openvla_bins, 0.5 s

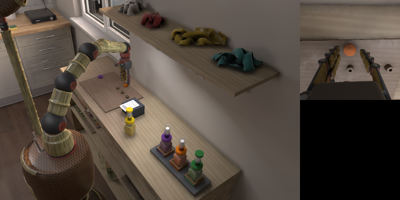R -189 -154 1947, -3 80 60, 60 49 -63, 57. Base. Camera 1112, 2 -80 -60

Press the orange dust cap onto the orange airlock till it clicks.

127 144 140 128 128 128 54 128 128 128
